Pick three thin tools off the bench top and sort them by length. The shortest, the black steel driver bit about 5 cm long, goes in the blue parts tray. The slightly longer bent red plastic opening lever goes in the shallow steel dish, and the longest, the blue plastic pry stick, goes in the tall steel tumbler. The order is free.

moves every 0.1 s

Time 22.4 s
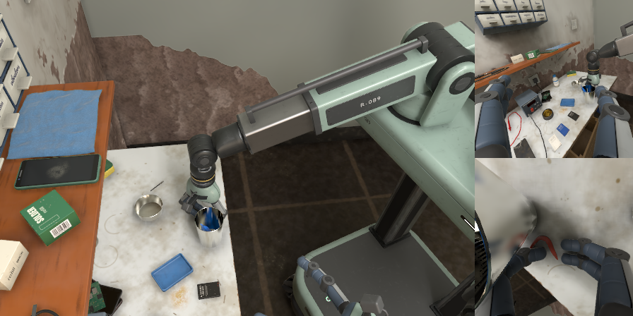C549 R481719393497600494410500544020t500481630i512517631m488518630e506650403 L522642310417509554554530578126t500575645i512426647m488426647e590632295

R500508500500500499500
hold
R500502500
Rm500501501
hold
Rm500501502
hold
Rt500505500i500495500m500496501
hold
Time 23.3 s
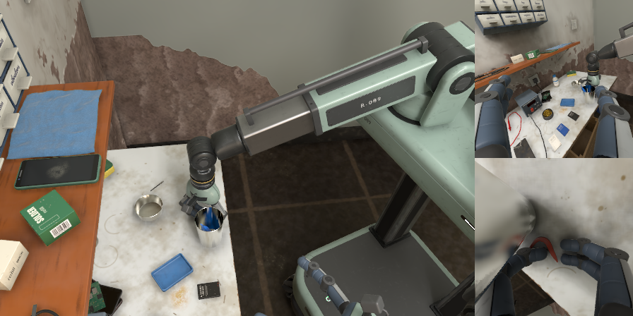C549 R481720393498600494410501544015t500484629i512515631m488516629e505651402 L522642310417509554554530578126t500575645i512426647m488426647e590632294

Ri500495500m500496501
Rt500503500i500495500m500496501
Ri500495500
Rt500503500i500495500m500497501
Rt500503500i500495500m500497501
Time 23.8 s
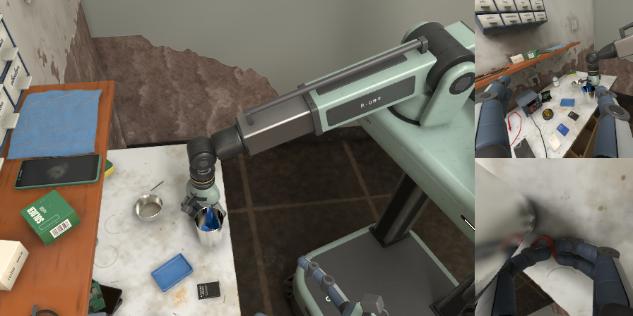C549 R481720393498600494410501544004t500488629i512508631m488510629e505652403 L522642310417509554554530578126t500575645i512426647m488426647e590632294

Rt500503500i500495500m500497501
Rt500499500i500499500m500497501
Rt500501500i500499499m500501501
Rt500503498i500497498m500500499
Rt500505497i500496497m500499499
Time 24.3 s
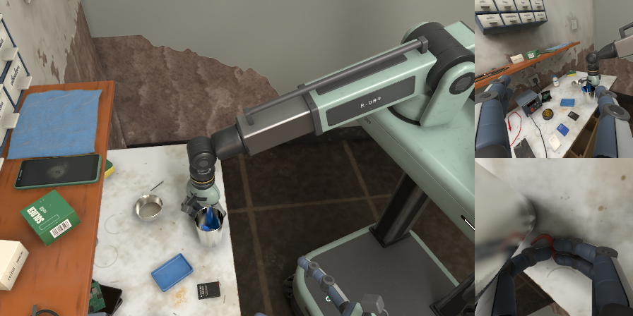C549 R481720393498600494410501544003t500489629i512507631m488509629e505652403 L522642310417509554554530578126t500575645i512426647m488426647e590632295

R501499500
R500495500i500495498m500498500
R500490500
R500485500
R500482500
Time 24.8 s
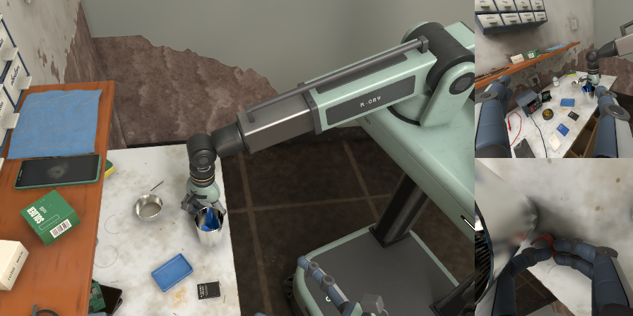C549 R481718393498600494410501544002t500489629i512507631m488508629e505650403 L522642310417509554554530578126t500575645i512426647m488426647e590632294

R500480500
R500483500
R500489500
hold
hold
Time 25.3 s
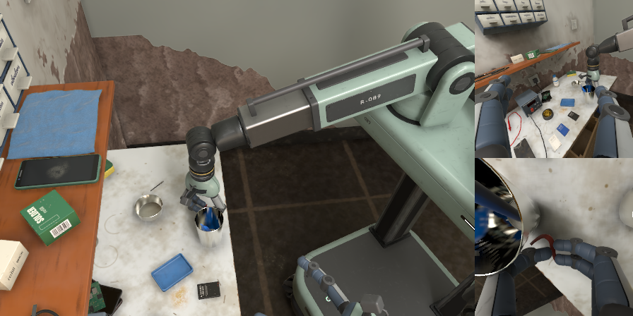C549 R481713393498600494410501544002t500489629i512507631m488508629e506645403 L522642310417509554554530578126t500575645i512426647m488426647e590632294

hold
hold
R499496504501497502500
R498492509502493504500
R494487515505488507500
R489483519507483509500
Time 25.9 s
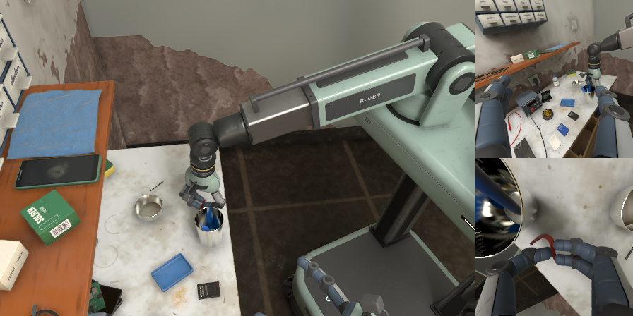C549 R480710396493600496407495536002t500489629i512507631m488508629e507643404 L522642310417509554554530578126t500575645i512426647m488426647e590632294

R484482520509481510500
R479482519510479511500
R474484517510479510500
R470485514511478509500
R466488511511479509500
